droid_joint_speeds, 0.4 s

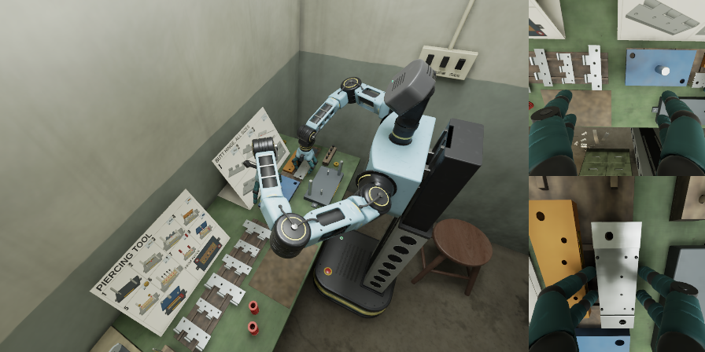R joints 86 37 -106 109 -99 74 75, 412 -104 26, 0 0 -100, -100 0 0, 53, tips 19 -34 131, 19 35 131, -19 35 131, -19 -34 131. L joints 110 61 -98 114 -77 95 -37, 424 236 221, 0 0 -100, 0 -100 0, 112, tips 19 66 131, 19 -66 131, -19 -66 131, -19 66 131. Torso joints 650. Base. Camera 84 742 1002, 37 -54 -75, -87 -49 -8

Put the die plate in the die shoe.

[-0.01, -0.01, 0.00, -0.01, 0.01, 0.00, 0.00, 0.72, 0.000, 0.044, -0.013, 0.000, -0.067, -0.025, 0.000, -0.067, -0.025, 0.000, 0.065, -0.024, 0.00, 0.00, 0.00, 0.01, 0.00, 0.00, 0.00, 0.00, 0.000, 0.000, 0.000, 0.000, 0.000, 0.000, 0.000, 0.000, 0.000, 0.000, 0.000, 0.000, 0.000, 0.000, 0.000, 0.000]
